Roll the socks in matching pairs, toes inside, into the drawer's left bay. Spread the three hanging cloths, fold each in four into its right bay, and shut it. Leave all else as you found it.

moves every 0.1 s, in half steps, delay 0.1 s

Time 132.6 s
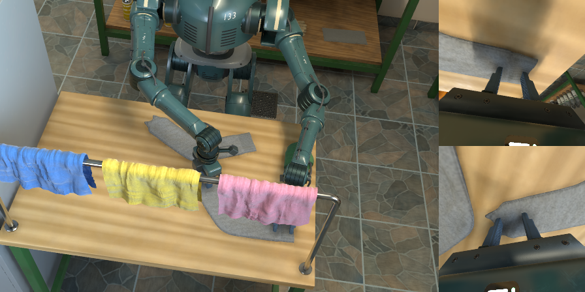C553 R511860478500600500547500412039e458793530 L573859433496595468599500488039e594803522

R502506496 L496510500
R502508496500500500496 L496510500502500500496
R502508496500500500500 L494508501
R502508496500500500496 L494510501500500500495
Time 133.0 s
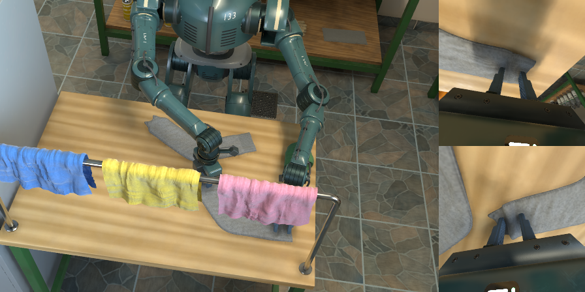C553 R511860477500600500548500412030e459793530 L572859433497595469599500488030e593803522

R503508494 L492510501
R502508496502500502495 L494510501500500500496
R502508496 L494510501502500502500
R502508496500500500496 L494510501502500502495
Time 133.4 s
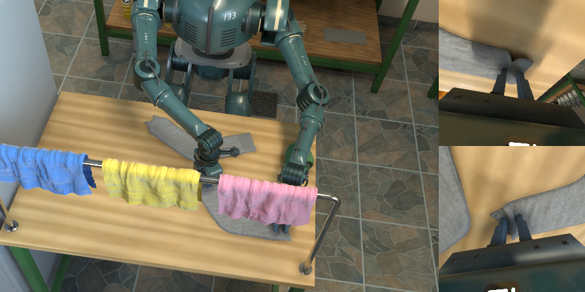C553 R512860476500600500548500412021e461794530 L571859433497595468599500488022e593803522

R503508496 L492510501
R502508496500500500495 L494510501502500500496
R501508494 L494510501
R502508496502500500496 L494510501500500500496
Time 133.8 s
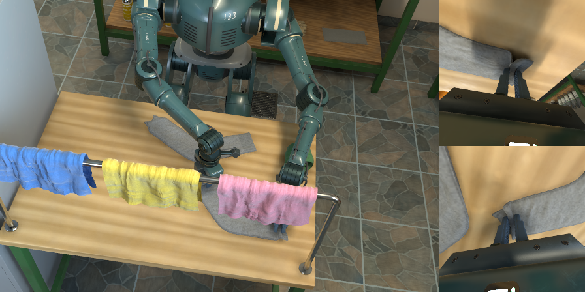C553 R512860475500600500548500412013e462794530 L570859433496595469599500488013e593803522

R502508496 L494510501
R502508496502500500497 L496510502502500500497
R503508494 L494510501
L494510501
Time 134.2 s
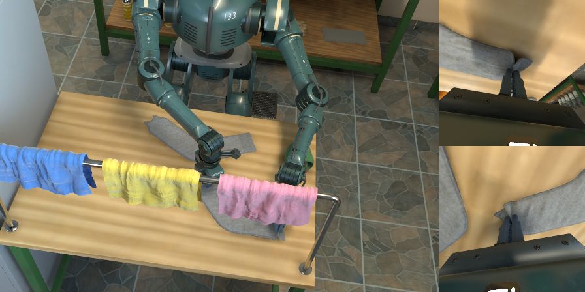C553 R513860474500600500548500412003e464794530 L569859433496595469599500488004e592803522

R502508496 L494510501
R502508496 L494510501
R502508496
hold
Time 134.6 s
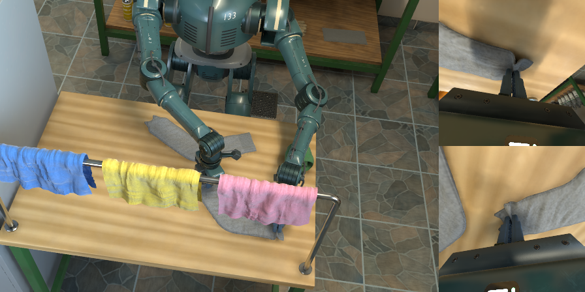C553 R513860474500600501548500412003e466794531 L568859433496595469599500488004e592803521

hold
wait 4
R500498498 L498502500
R500486500500500500500 L498490502
R500466502 L498468502
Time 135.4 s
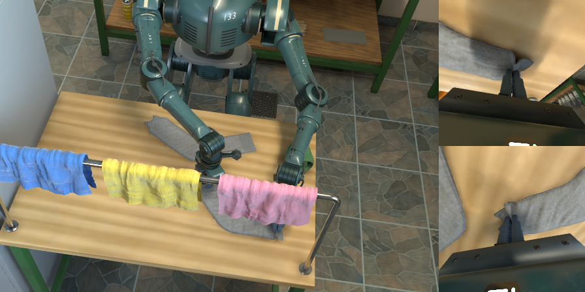C553 R513860473500600501548500412003e466794531 L568859433496595469599500488004e592803521

R498446504 L498444504500498500500
R499436506 L497436506
R499440508500498500500 L495440509502498500500
R497446508 L495446511
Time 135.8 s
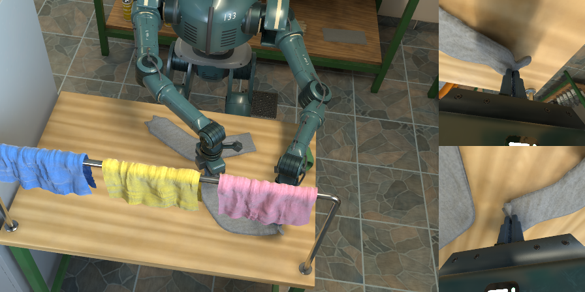C553 R513849474500600500548500412003e463789530 L567848434497595469599500489004e594800521

R495452511 L495452513502498500500
R495464513500498500500 L494464513502498500500
R494472513500496502500 L490474515502496500500
R484482516500492502500 L485484526504492502500
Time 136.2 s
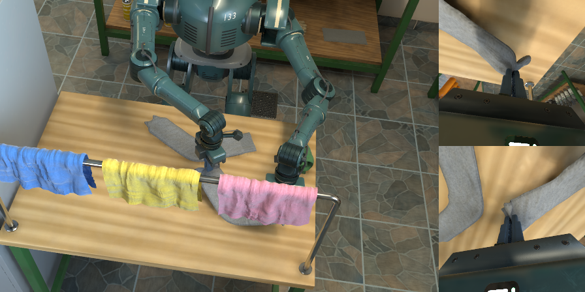C553 R512839477500600500549500413003e459783529 L566838437497596471600500491004e596796521

R472486520500488500500 L476488537504488502500
R455490528500486500500 L464490553506486499500
R441490531500486500500 L454492566506486499500e517504508
R430490537500486500500 L447492577506486501500e517504508
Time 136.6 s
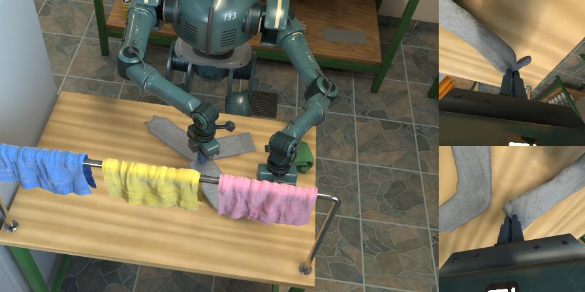C553 R505837481499600500557500418003e450781529 L560836446499596474600500499004e598797522

R422490540500486500500 L442494584506486501500e513504506
R417492542502486500500 L436494588506486501500
R415492543502486500500 L436494590506486499500
R417494544502486500500 L438494590506486499500
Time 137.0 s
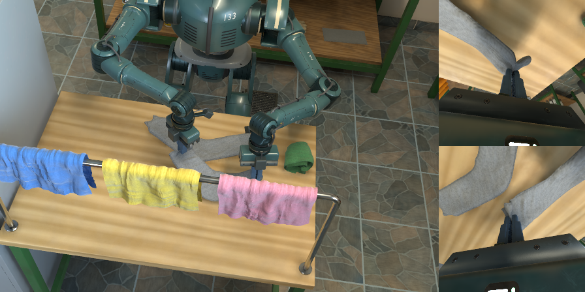C553 R488835490500600500565500424003e430780533 L547834463501597477600501510004e601798524

R423494544500486500500 L442496588506488501500
R432496540500486502500 L450498583506488501500e487504495
R442498537500486502500 L459498574506486501500e495484495
R460500533502486500500 L471498562504486502500e497476494
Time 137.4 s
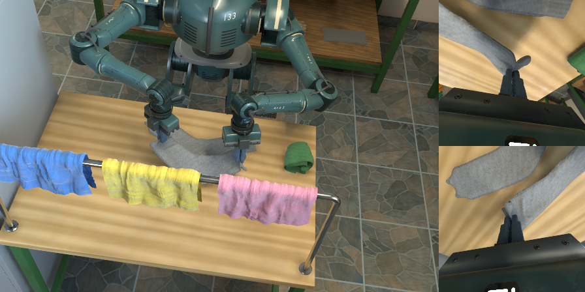C553 R473833499500600499572500431003e413779542 L536833481503598480598500519004e599800523

R473500529502488500500 L482500551504486502500e500478496
R491504525 L494506537e502490500
R499510522 L501512526504496500500e508500503
R504518520 L504518520
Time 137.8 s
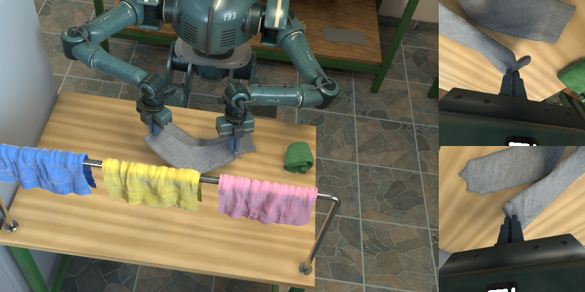C553 R468834505500600500577500436003e406779547 L532834490504598483596500527004e599796523

R504524518 L504522518
R504526518500498500500 L504524518
R504524518 L504526518
R504522520 L504522520
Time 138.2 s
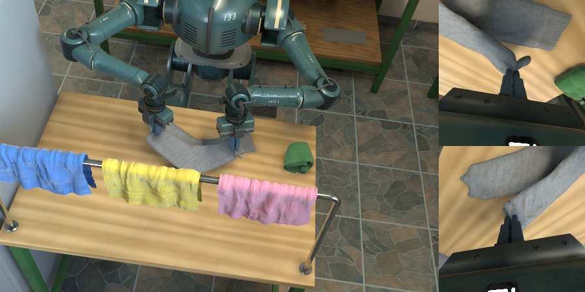C553 R469839509500600500577500436003e405782548 L533838494505599484596500527004e601798524

R505518522 L504518520
R505514522 L505514522
R505512522 L505512522
R505512522 L505512524
